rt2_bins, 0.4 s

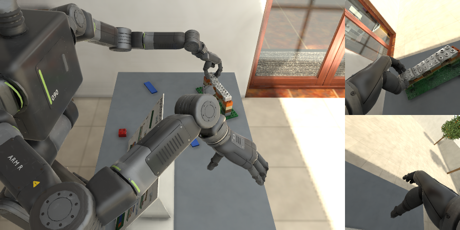R 567 -146 1095, 0 0 -100, 100 0 0, 96, tips 15 -12 123, 21 106 124, 4 106 125, -13 107 122, -28 104 102. L 494 555 873, 2 -2 -100, -87 -50 0, 26, tips 16 -28 124, 24 -69 125, 7 -69 125, -10 -43 56, -21 -38 54. Base. Camera 478 -599 1688, -11 72 -69, 99 15 0

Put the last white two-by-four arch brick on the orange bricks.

0 128 128 128 128 128 128 0 128 128 128 128 128 128 128 128 128 128 128 128 128 128 128 127 128 122 128 128 128 226 128 128 128 128 128 128 128 128 128 128 128 128 128 128 128 128 128 128
